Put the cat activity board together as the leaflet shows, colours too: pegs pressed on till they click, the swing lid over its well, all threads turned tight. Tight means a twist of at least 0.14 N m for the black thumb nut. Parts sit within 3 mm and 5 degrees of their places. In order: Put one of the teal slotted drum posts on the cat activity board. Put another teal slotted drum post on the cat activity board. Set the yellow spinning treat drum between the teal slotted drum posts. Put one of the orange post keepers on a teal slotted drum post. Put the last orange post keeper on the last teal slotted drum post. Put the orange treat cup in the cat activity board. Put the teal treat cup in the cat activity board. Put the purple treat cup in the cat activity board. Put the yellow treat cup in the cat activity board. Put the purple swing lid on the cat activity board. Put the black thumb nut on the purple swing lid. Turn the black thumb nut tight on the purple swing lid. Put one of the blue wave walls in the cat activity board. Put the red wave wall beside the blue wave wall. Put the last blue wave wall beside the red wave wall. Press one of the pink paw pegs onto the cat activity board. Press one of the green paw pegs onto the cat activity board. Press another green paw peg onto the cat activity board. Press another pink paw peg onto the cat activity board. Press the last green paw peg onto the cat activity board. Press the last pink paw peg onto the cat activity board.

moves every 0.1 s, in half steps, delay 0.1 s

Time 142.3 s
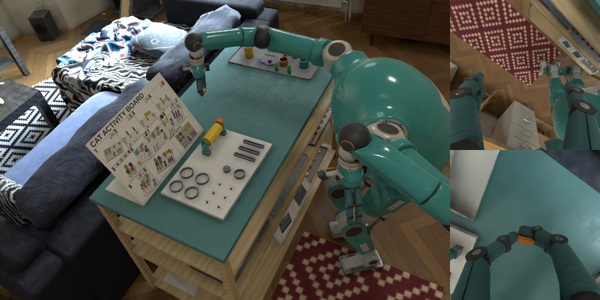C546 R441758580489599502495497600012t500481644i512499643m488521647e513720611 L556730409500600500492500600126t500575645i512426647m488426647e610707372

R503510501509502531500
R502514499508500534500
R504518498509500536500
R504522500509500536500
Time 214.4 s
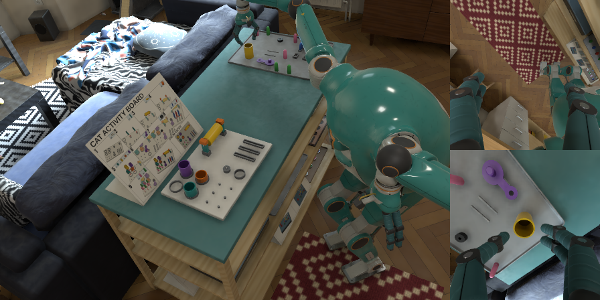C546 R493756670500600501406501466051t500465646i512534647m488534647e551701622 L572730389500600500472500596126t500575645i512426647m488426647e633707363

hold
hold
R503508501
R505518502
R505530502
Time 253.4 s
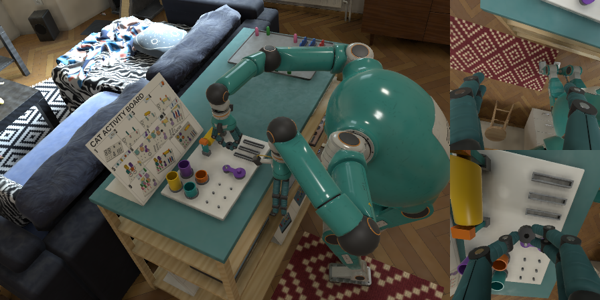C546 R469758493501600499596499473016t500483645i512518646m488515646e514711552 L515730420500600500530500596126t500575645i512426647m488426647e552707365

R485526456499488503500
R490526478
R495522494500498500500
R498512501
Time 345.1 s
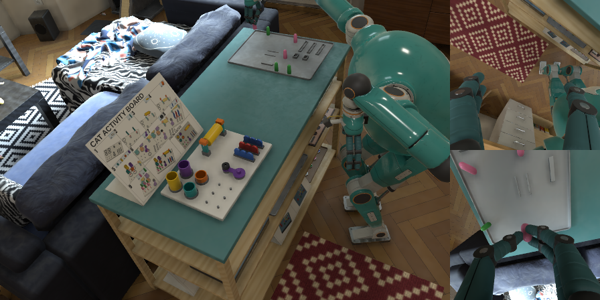C546 R504742682499600500435500424004t500490644i512509646m488511647e575707677 L567730454500600500504500600126t500575645i512426647m488426647e617707411

R488502379
R489502376e470500484
R490500378498500501500e466500481
R490500378e456498473
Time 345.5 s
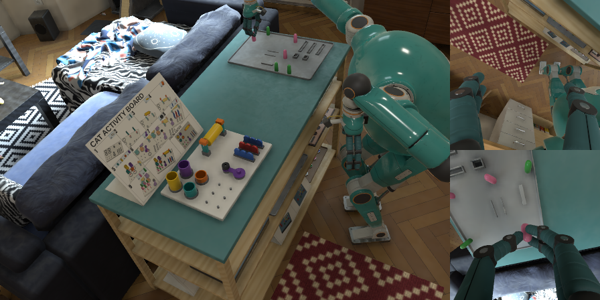C546 R501742652499600499435498424004t500490644i512509646m488511647e568708674 L567730454500600500504500600126t500575645i512426647m488426647e617707411

R488500379496500502500
R488500379
R491500380
R491500380
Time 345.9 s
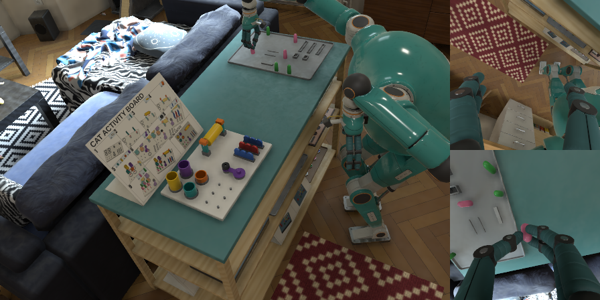C546 R499742625498600497435496424004t500490644i512509646m488511647e557708666 L567730454500600500504500600126t500575645i512426647m488426647e617707411

R488500379498500501500e443492441
R488500379t500520490m500480490e450478438
R492502386496500502500e454482438
R491504395e457494439
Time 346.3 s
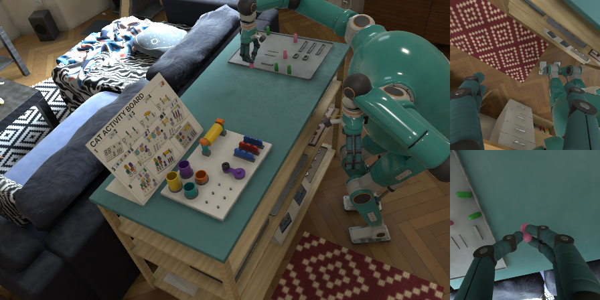C546 R497742602497600497435496424004t500490644i512509646m488511647e548706656 L567730454500600500504500600126t500575645i512426647m488426647e617707411

R493512417e462504445
R494518436e474506459
R496522464
R497520486
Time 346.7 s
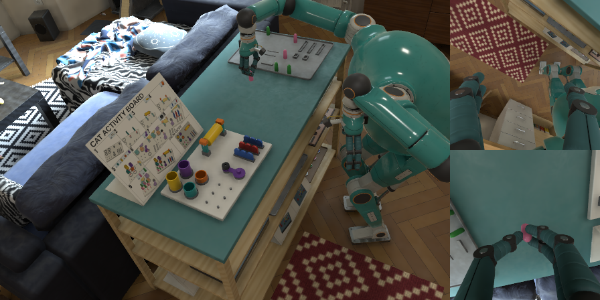C546 R495745583497600496435495424004t500489645i512509646m488511646e540706644 L567730454500600500504500600126t500575645i512426647m488426647e617707411

hold
R500504500
hold
hold
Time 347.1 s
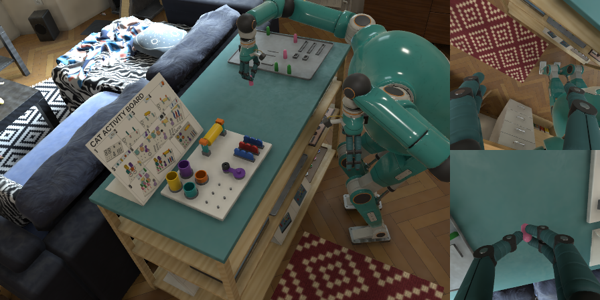C546 R495747581497600495435494424004t500489645i512509646m488511646e539707643 L567730454500600500504500600126t500575645i512426647m488426647e617707411

hold
B501502500
B502506500
B504510500
B505514500
B506518500
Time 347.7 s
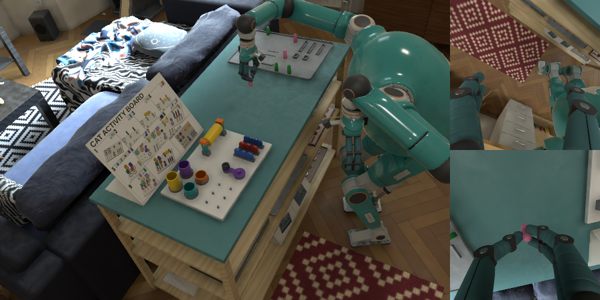C546 R494747580497600495435494424004t500489645i512509646m488511646e538707641 L566730452500600500504500600126t500575645i512426647m488426647e616707409

B507521500
B509524500
B510527500
B511530500
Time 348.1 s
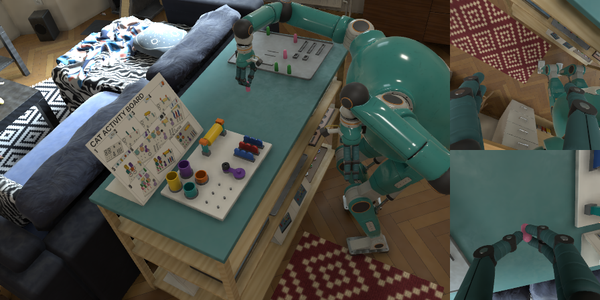C546 R490747569497600495435494424004t500489645i512509646m488511646e533707630 L562730442500600500504500600126t500575645i512426647m488426647e611707397

B512533500
B512535500
B513536500
B513537500
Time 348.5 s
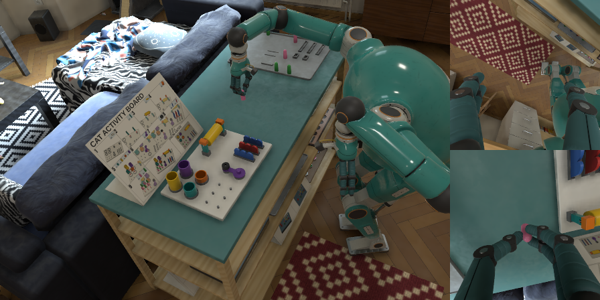C546 R485747557497600495435494424004t500489645i512509646m488511646e529707619 L557730430500600500504500600126t500575645i512426647m488426647e607707387

B514538500
B514539500
B514539500
B514538500
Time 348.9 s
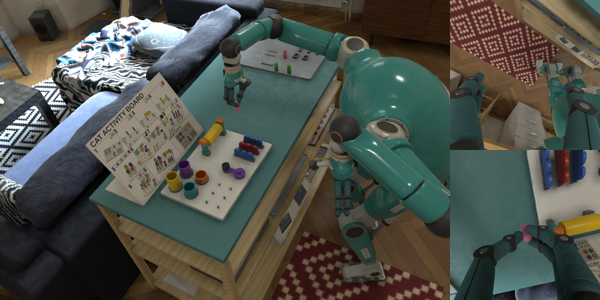C546 R478747539497600495435494424004t500489645i512509646m488511646e521707598 L550730412500600500504500600126t500575645i512426647m488426647e599707366

B513537500
B513536500
B512534499
B512532499
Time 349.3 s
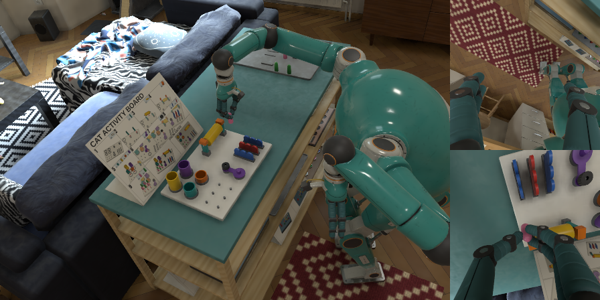C546 R472747525497600495435494424004t500489645i512509646m488511646e516707587 L544730398500600500504500600126t500575645i512426647m488426647e594707354

B511530500
B509527501
B508524500
B507520500
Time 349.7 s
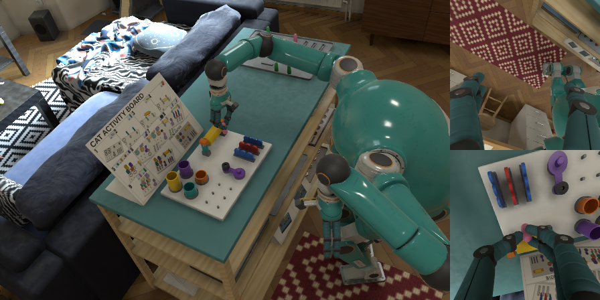C546 R467747512497600495435494424004t500489645i512509646m488511646e511707574 L539730385500600500504500600126t500575645i512426647m488426647e589707341

B506516500
B505513500
B503509500
B502505500
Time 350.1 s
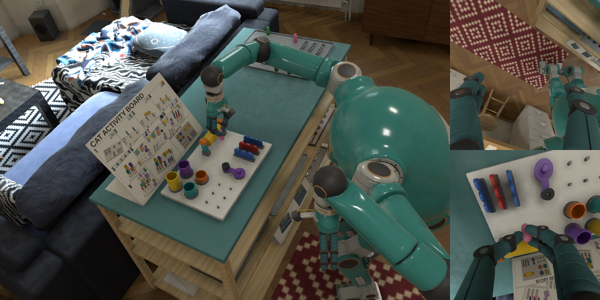C546 R464747505497600495435494424004t500489645i512509646m488511646e508707566 L536730377500600500504500600126t500575645i512426647m488426647e586707334

hold
hold
hold
hold
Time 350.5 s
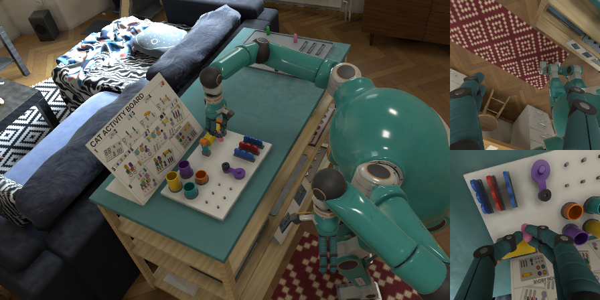C546 R463747504497600495435494424004t500489645i512509646m488511646e507707565 L535730376500600500504500600126t500575645i512426647m488426647e585707333

hold
hold
R499492498
R500486491
R499482474
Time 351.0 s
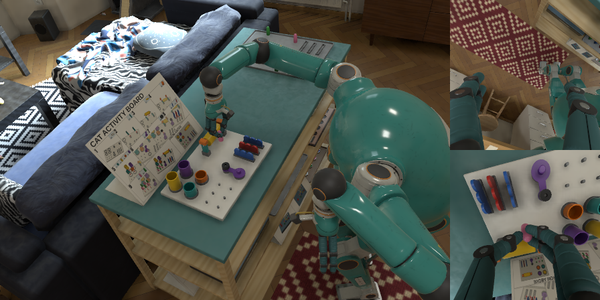C546 R463747503497600495435494424004t500489645i512509646m488511646e507707565 L535730376500600500504500600126t500575645i512426647m488426647e585707333

R495484453
R493488430
R493494412498500501500
R493500399
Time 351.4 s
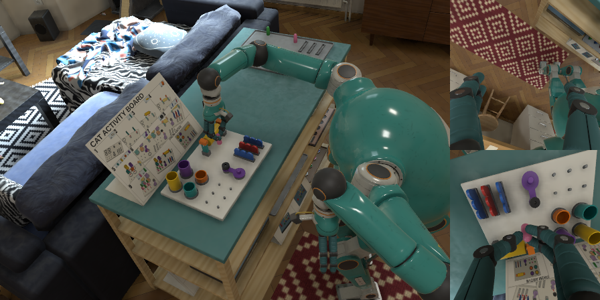C546 R462743491497600495435494424004t500489645i512509646m488511646e502705553 L535730376500600500504500600126t500575645i512426647m488426647e585707333

R491500391e480490408
R490504387499500503500e485488401
R490510387t500519491m500479490
R491520389
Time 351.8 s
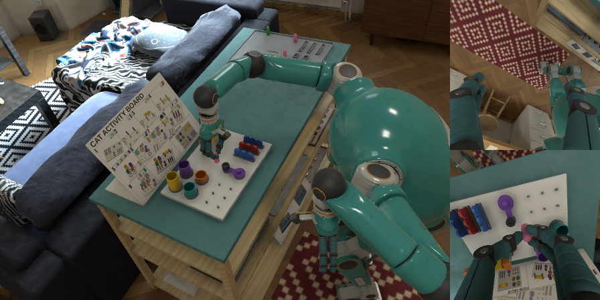C546 R460744468496600494435493424004t500489645i512509646m488511646e499704531 L535730376500600500504500600126t500575645i512426647m488426647e585707333

R492528397496502502500
R494542414
R494550436
R497554461
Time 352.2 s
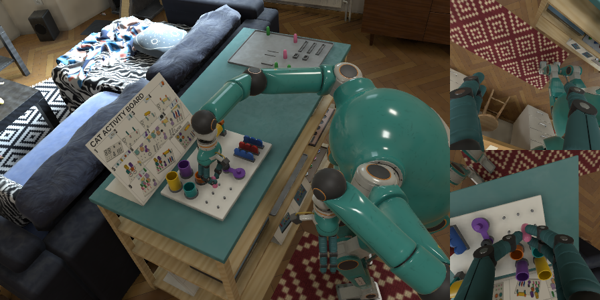C546 R459751447496600493434492425004t500489645i512508646m488511646e499708513 L535730376500600500504500600126t500575645i512426647m488426647e585707333

R498552481
R498540492e498514501
R499522498
R500510500
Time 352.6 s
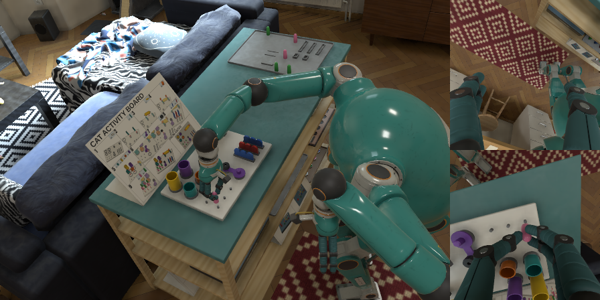C546 R458760443496600493434492425004t500489645i512508646m488511646e499712511 L535730376500600500504500600126t500575645i512426647m488426647e585707333

hold
hold
hold
hold
R500502500
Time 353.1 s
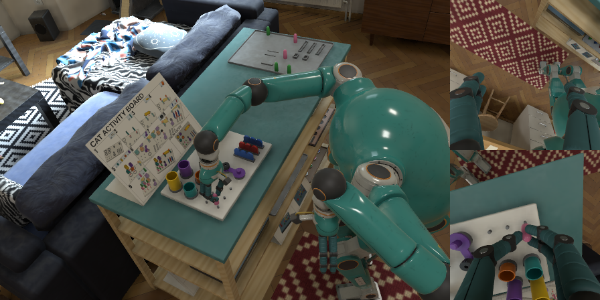C546 R458762443495600493434491425004t500489645i512508646m488511646e498712512 L535730376500600500504500600126t500575645i512426647m488426647e585707333

R501506497503500501500
R501508497504500500500
R502508495504500500500
R500508496505500502500
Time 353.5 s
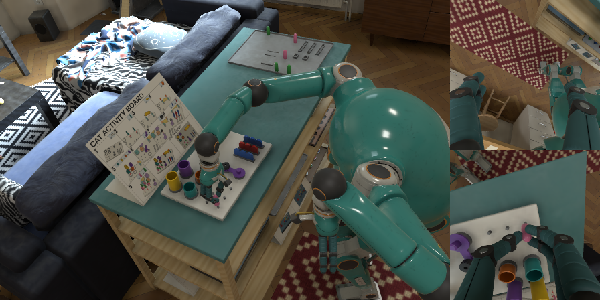C546 R458763443495600495434493425004t500489645i512508646m488511646e499713510 L535730376500600500504500600126t500575645i512426647m488426647e585707333

R501508497505500502500
R501510497
R501510497
R500512500
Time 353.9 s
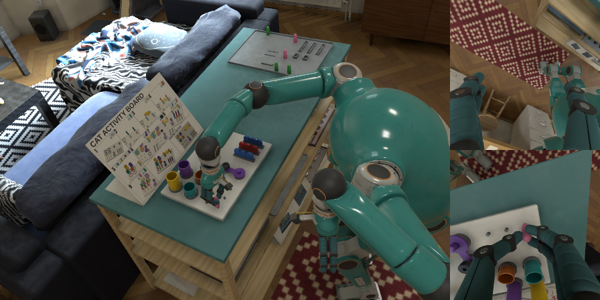C546 R458765442494600497434494425004t500489645i512508646m488511646e499713508 L535730376500600500504500600126t500575645i512426647m488426647e585707333

R500512500t500520490i500485494
R498512501
R498514501
R499518503
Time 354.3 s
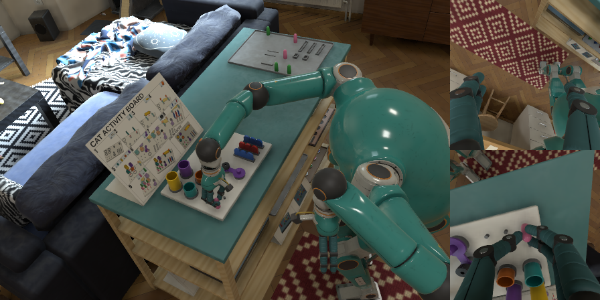C546 R459766442494600497435494425004t500489645i512508646m488511646e499714508 L535730376500600500504500600126t500575645i512426647m488426647e585707333

R499522503
R498524501502500499500
R498526501
R498522501
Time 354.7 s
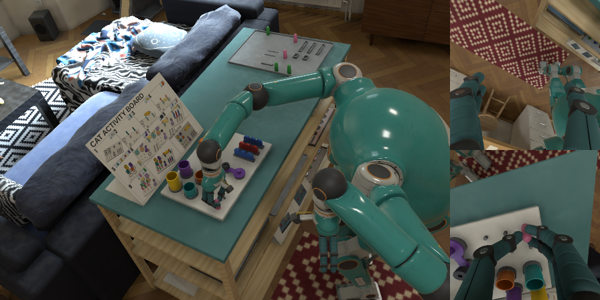C546 R459768442494600497435494425003t500489645i512508646m488511646e499715509 L535730376500600500504500600126t500575645i512426647m488426647e585707333

Rt500522488i500485492m500483492
hold
hold
R497502499500500500500
hold
